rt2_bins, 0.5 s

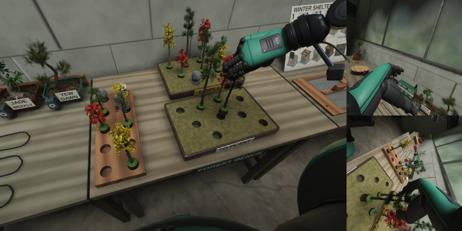R 416 -325 1097, 53 -3 -85, 6 100 0, 41, tips 15 18 124, 24 74 125, 6 73 125, -10 42 56, -22 42 51. L 286 496 1258, 86 -29 -43, -46 -79 -40, 96, tips 15 12 123, 21 -106 124, 4 -106 125, -13 -107 122, -28 -104 102. Base. Head -17 48. Camera 94 -23 1382, 60 -20 -78, -30 -95 1

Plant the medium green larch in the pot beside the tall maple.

0 130 128 113 128 128 128 186 128 128 128 128 128 128 128 128 128 128 128 128 128 128 128 128 128 128 128 128 128 0 128 128 128 128 128 128 128 128 128 128 128 128 128 128 128 128 128 128 128 128
